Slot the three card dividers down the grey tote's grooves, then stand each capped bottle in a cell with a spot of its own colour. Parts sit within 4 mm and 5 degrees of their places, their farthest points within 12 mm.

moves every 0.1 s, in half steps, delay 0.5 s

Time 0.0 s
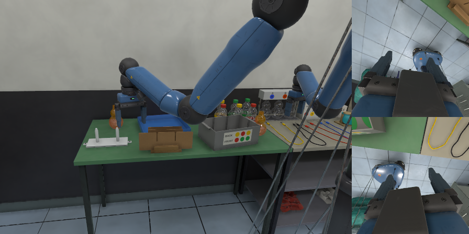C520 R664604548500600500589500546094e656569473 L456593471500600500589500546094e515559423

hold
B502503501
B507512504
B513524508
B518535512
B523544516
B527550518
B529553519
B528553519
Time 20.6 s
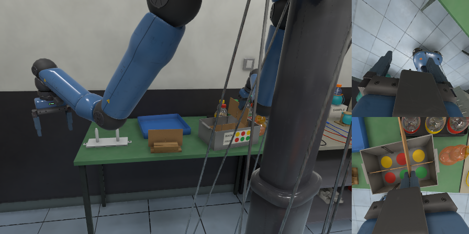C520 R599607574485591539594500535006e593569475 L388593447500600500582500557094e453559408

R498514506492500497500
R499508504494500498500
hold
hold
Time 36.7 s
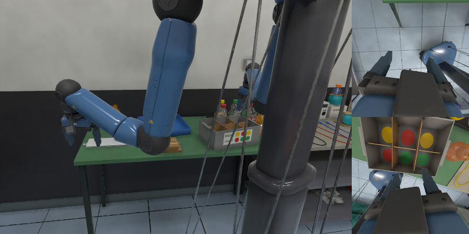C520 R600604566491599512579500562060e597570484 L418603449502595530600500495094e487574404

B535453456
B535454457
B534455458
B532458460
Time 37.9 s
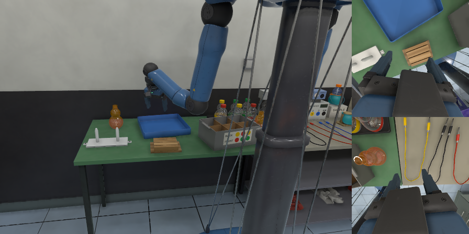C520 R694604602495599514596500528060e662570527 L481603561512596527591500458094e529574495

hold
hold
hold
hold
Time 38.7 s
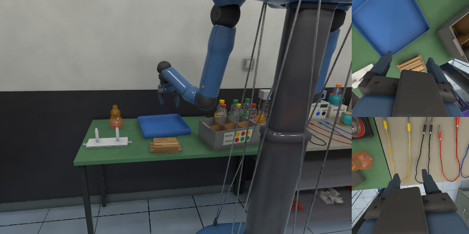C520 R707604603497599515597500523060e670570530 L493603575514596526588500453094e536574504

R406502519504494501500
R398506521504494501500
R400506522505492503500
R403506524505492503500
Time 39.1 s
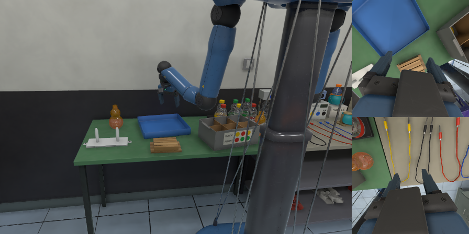C520 R706604604496599515597500523060e669570530 L493603575514596526588500453094e536574504

R403506524505494503500
R400506522505494503500
R400506520505492503500
R398506521505492503500
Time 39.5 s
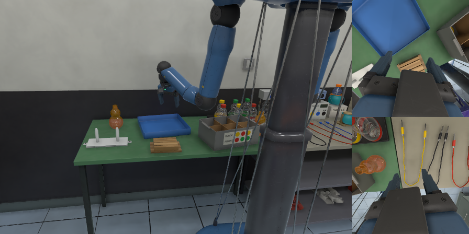C520 R683606609495598518596500528060e661572526 L493603575514596526588500453094e536574504

R400506522505492503500
R400504522506492501500
R402504522504494501500
R400506522505494503500
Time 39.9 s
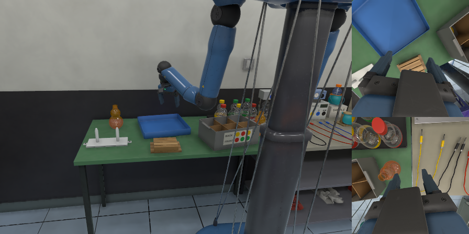C520 R664607614492598520595501532060e657572526 L493603575514596526588500453094e536574504

R400506522505492503500
R400506522505492503500
R400504522505492503500
R400504522505492503500
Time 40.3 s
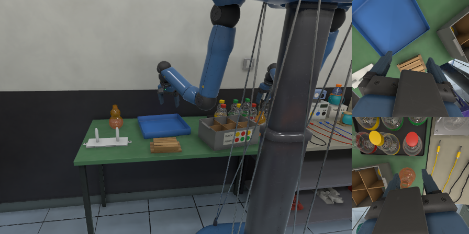C520 R642608618490597523592500538060e652572528 L493603575514596526588500453094e536574504

R402504522505494503500
R404504522505494503500
R408504521505492503500
R426502516504494501500
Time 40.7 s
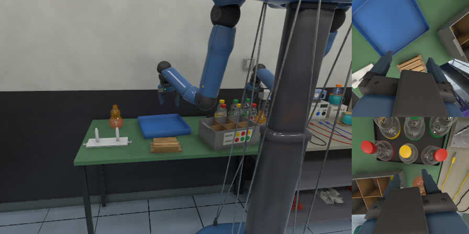C520 R620610623487596526590500543060e646570533 L493603575514596526588500453094e536574504

R449502510504496501500
R474500504
R494498501
hold
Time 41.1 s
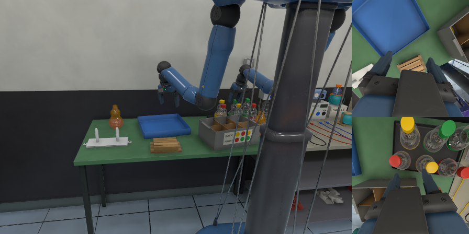C520 R598611628484595528588501547060e638566539 L493603575514596526588500453094e536574504

R502500500
R500504502
R500524510
R499544518
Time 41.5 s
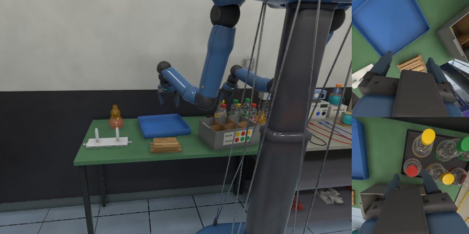C520 R585612631483594530586500551060e633564543 L493603575514596526588500453094e536574504

R500552514
R501546506500500500471
R502530500
R500512498
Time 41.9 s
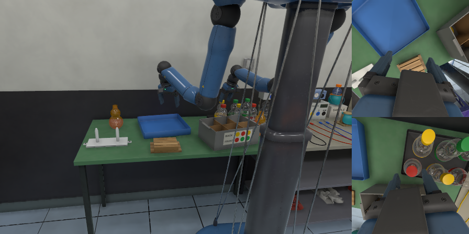C520 R585612631482594530586500551060e633563543 L493603575514596526588500453094e536574504

hold
hold
hold
hold
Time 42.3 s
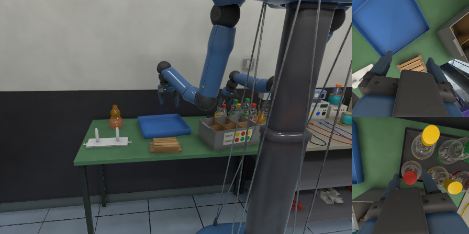C520 R585622634483594529586500550060e632562546 L493603575514596526588500453094e536574504

R502472500
R502442500
R500418500
R500402500
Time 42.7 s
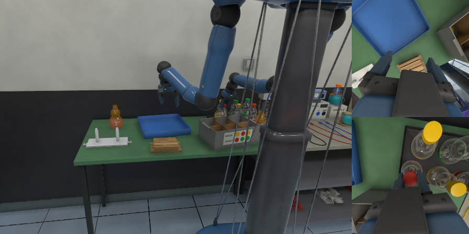C520 R585624633483594529586500550035e632562546 L493603575514596526588500453094e536574504

R500394500
R500396498
R498398490
R496406476
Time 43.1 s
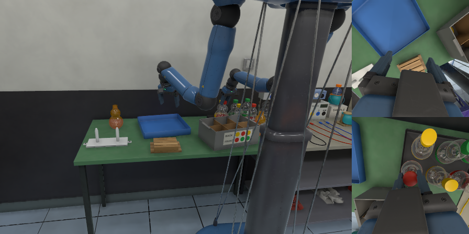C520 R585613634483594530586500550035e632562545 L493603575514596526588500453094e536574504

R491434445
R488464415
R485486397
R485496393
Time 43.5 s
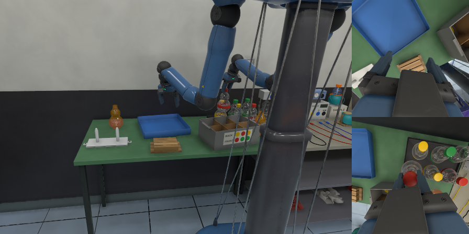C520 R585593633482594530586500551035e631561547 L493603575514596526588500453094e536574504

R487500395
R487506397
R488528411
R489548429
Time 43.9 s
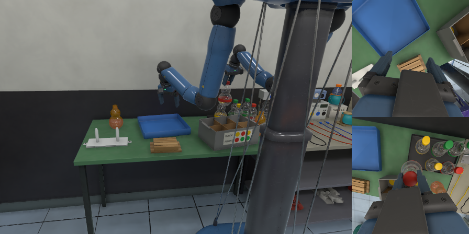C520 R583580619483594530586500550035e630563544 L493603575514596526588500453094e536574504

R493554459
R498548486
R500530498
hold
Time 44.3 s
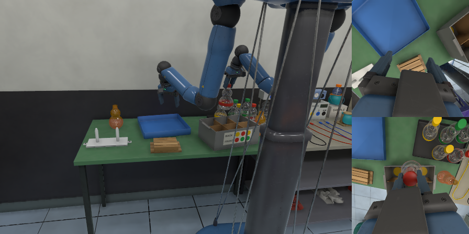C520 R581581597483594530586500550035e633569529 L493603575514596526588500453094e536574504

hold
hold
hold
hold
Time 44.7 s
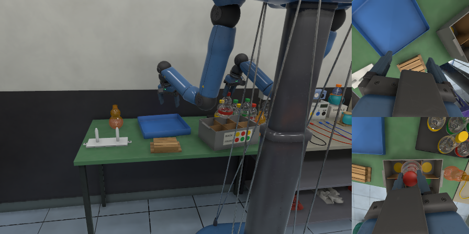C520 R579592589483594529586500550035e639572520 L493603575514596526588500453094e536574504

R502518500
R502538500
R500554500
R500564500
R502570498
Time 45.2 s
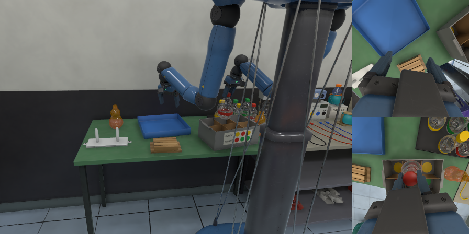C520 R579592589483594529586500550035e639572520 L493603575514596526588500453094e536574504

R502572498
R500570500
R500564500
R500548500
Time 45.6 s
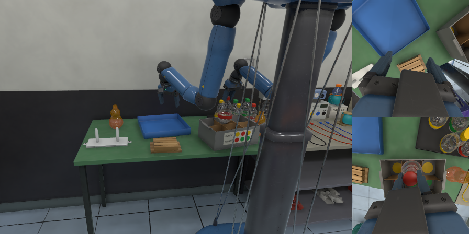C520 R579600589483594529586500550035e641573518 L493603575514596526588500453094e536574504

R500532500
R500518500
R502508498500500500525
hold
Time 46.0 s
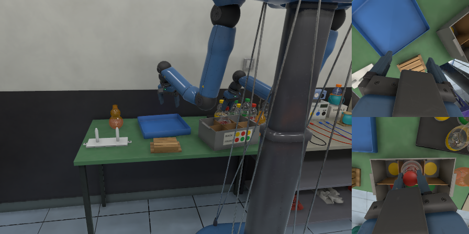C520 R580616589483594529586500550035e644574515 L493603575514596526588500453094e536574504

hold
R500502500
hold
hold
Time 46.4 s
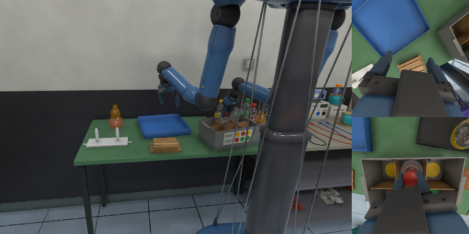C520 R580624589483594529586500550035e644574514 L493603575514596526588500453094e536574504

hold
hold
hold
R500474500
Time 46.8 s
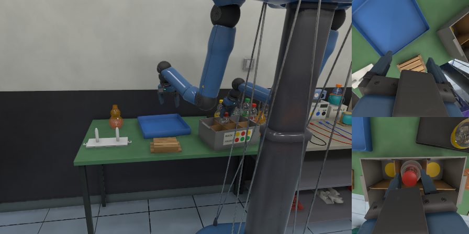C520 R580624589483594530586500550060e644574514 L493603575514596526588500453094e536574504

R503448504
R516438522
R533444541
R548466561
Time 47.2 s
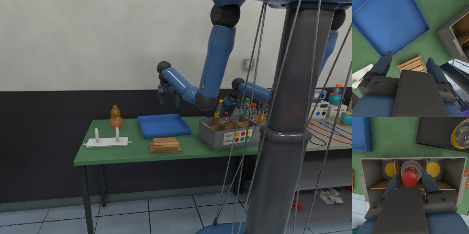C520 R580624589483594529586500550060e644574514 L493603575514596526588500453094e536574504

R557490576
R562502583
R562502583
R562500581
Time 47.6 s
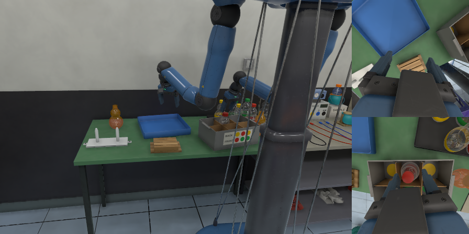C520 R582613592482594530586500551060e644574515 L493603575514596526588500453094e536574504

R562500581
R561500579
R559500576
R546500561
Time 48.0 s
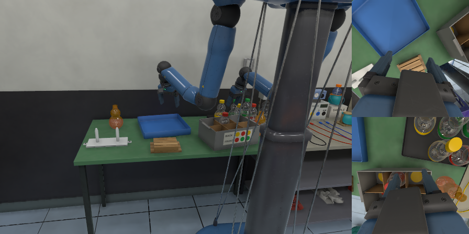C520 R595611609482594529586501551060e643573522 L493603575514596526588500453094e536574504

R531500542
R515500520
R505498505
hold
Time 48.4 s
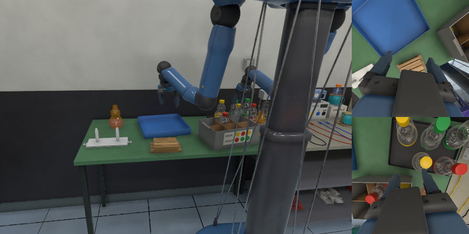C520 R608611627482594529586501551060e643569534 L493603575514596526588500453094e536574504

hold
hold
hold
R498524511
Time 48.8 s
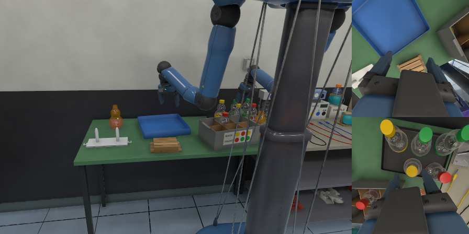C520 R614612635482594529586500551060e644567541 L493603575514596526588500453094e536574504

R499548518
R500552512
R499546504500500500471
R500528502
R500512500
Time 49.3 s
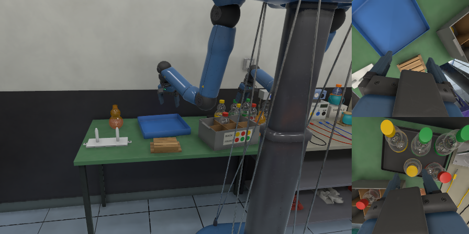C520 R614612635483594529586500550060e644566542 L493603575514596526588500453094e536574504

hold
hold
hold
hold
